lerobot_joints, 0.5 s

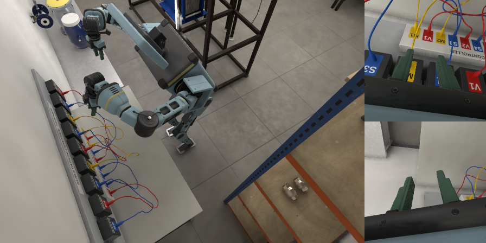R joints 136 63 -72 121 111 -107 42, 394 -284 1142, 16 6 -99, -36 93 1, 40. L joints 137 22 -83 91 87 -95 68, 562 69 1147, 41 -2 -91, 3 100 -1, 41. Torso joints 409. Base. Camera 444 824 2128, -23 -41 -88, -86 50 -1
{"right_j1.pos": 135.6, "right_j2.pos": 63.2, "right_j3.pos": -71.8, "right_j4.pos": 121.4, "right_j5.pos": 111.0, "right_j6.pos": -107.2, "right_j7.pos": 42.4, "right_grip.pos": 36, "left_j1.pos": 136.7, "left_j2.pos": 21.7, "left_j3.pos": -83.2, "left_j4.pos": 91.0, "left_j5.pos": 86.7, "left_j6.pos": -94.5, "left_j7.pos": 67.7, "left_grip.pos": 37, "t1.pos": 409.2, "forward.pos": 0.0, "left.pos": 0.0, "turn_left.pos": 0.0}

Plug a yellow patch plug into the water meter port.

{"right_j1.pos": 135.6, "right_j2.pos": 63.2, "right_j3.pos": -71.8, "right_j4.pos": 121.4, "right_j5.pos": 111.0, "right_j6.pos": -107.2, "right_j7.pos": 42.5, "right_grip.pos": 36, "left_j1.pos": 137.5, "left_j2.pos": 48.7, "left_j3.pos": -77.1, "left_j4.pos": 118.7, "left_j5.pos": 95.0, "left_j6.pos": -95.8, "left_j7.pos": 61.7, "left_grip.pos": 37, "t1.pos": 409.5, "forward.pos": 0.2, "left.pos": 0.0, "turn_left.pos": 0.0}
